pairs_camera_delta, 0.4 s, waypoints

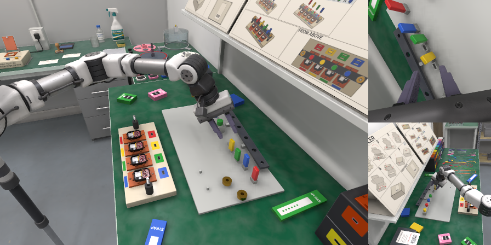R 134 28 692, 49 77 40, -86 38 33, 38. Base. Camera 506, -2 -80 -59

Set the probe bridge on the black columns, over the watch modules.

position x=+51 y=-10 z=+43 rotation rx=-2.5 ry=-12.9 rz=-3.3
